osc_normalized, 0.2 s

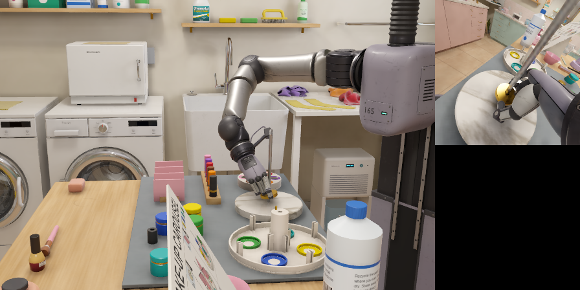R 368 -117 47, -37 23 -90, 50 87 1, 25, tips 13 14 91, 13 65 92, 5 38 53, -9 36 47. Base. Camera 1142 750 486, -56 -79 -26, -82 58 1

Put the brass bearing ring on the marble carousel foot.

[0.002, 0.000, -0.045, 0.000, 0.000, 0.000, 0.74, 0.000, 0.000, 0.000, 0.000, 0.000, 0.000, 0.000, 0.000, 0.000, 0.000, 0.000, 0.000, 0.000, 0.000, 0.000]
